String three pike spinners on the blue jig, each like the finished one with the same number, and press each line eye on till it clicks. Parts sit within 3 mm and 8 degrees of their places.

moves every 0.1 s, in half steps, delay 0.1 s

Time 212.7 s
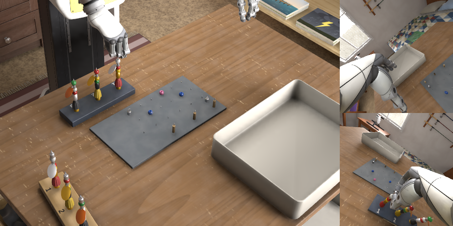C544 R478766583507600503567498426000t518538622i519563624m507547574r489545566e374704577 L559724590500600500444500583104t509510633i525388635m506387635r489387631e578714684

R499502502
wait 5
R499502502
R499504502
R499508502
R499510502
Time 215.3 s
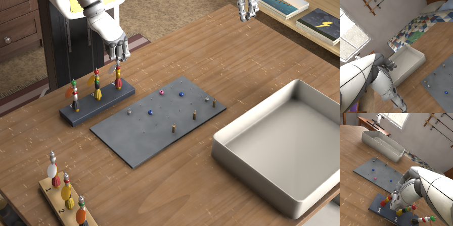C544 R478768583507600503567498426004t517537622i519566624m507547574r489545566e374705576 L559724590500600500444500583104t509510633i525388635m506387635r489387631e578714684

Rm500500504r500499504
Rm499500503r500500503
Rm499500502r500500502
hold
R499492502r500500501
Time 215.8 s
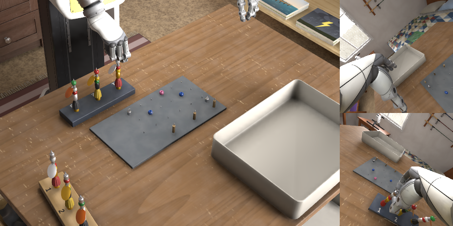C544 R478768583507600503567498426012t516530622i518571624m506546579r489544571e374705576 L559724590500600500444500583104t509510633i525388635m506387635r489387631e578714684

R501480503m500501501
R508464503500504500500
R519454500500508500500
R545464498500512500500
R570482494500520500500
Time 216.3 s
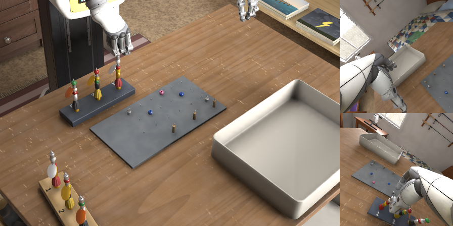C544 R483760582507600503563498422013t516530622i518571624m507547580r489544571e380702577 L559723590500600500444500583104t509510633i525388635m506387635r489387631e578714684

R589506492498528499500e618476494
R598524491498534499500e633482499
R597536493498536499500e637494502
R591542493498536499500e632504509
R585546493498538499500
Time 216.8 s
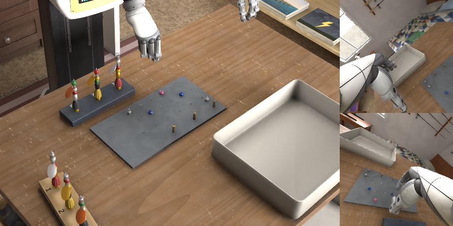C544 R506764580507600501540498408013t516530622i518571624m507547580r489544571e406699576 L559724590500600500444500583104t509510633i525388635m506387635r489387631e578714684

R583548492498538499500
R583552492498538499500
R584556490499538497500
R585560491497536497500
R585564491496534499500
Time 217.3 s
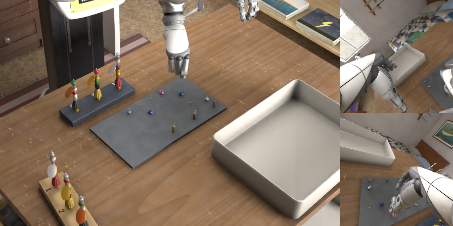C544 R531779577506600498502498400013t516530622i518571624m507547580r489544571e445708583 L559724590500600500444500583104t509510633i525388635m506387635r489387631e578714684

R577564492498528499500
R563560494499522497500
R542550495499512497500
R522538497
R507522498
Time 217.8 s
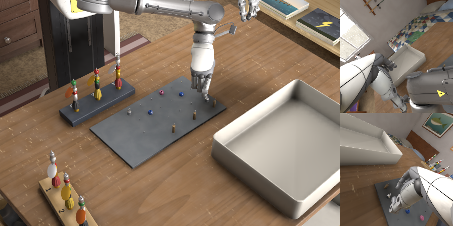C544 R547793575506600497486498401013t516530622i518571624m507547580r489544571e464721591 L560724590500600500444500583104t509510633i525388635m506387635r489387631e578714684

hold
hold
R497502501
hold
hold
hold
